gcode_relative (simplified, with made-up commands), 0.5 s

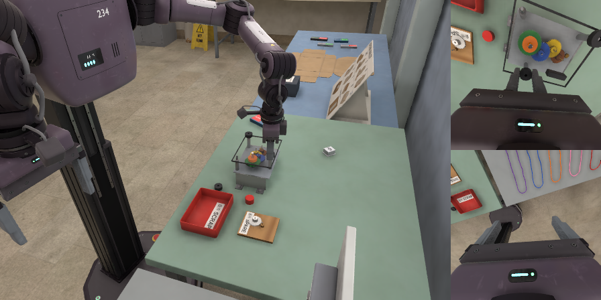R 417 -359 360, 0 0 -100, 0 -100 0, 110. L 500 248 110, 0 0 -100, -41 91 0, 25. Base. Camera 845 -512 711, -46 68 -58, 85 53 -5

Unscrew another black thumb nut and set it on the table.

T2 G91 G1 X0.3 Y-0.3 Z0.4 A0.4 B-0.3 C-11.8 S40.3
